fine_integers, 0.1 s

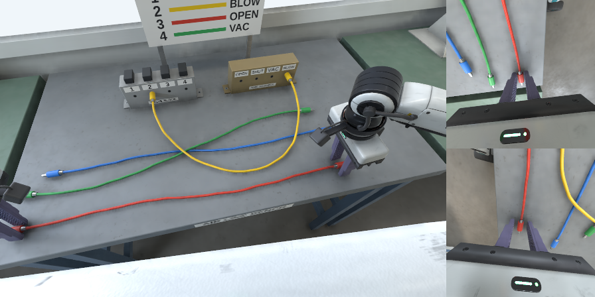R 367 -336 15, 1 -25 -97, 100 8 0, 36. L 297 420 15, -3 25 -97, -100 -10 0, 21. Base. Head -7 57. Camera 139 -8 500, 54 -6 -84, -12 -99 0
36678,-33572,1487,20012,21655,-2587,3554,29747,42024,1468,-21954,19909,2805,2105,0,0,0,-1196,9997

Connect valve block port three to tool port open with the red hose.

36637,-33586,1470,19991,21662,-2582,0,29742,42032,1469,-21954,19908,2806,0,-8,4,1,-1194,9977
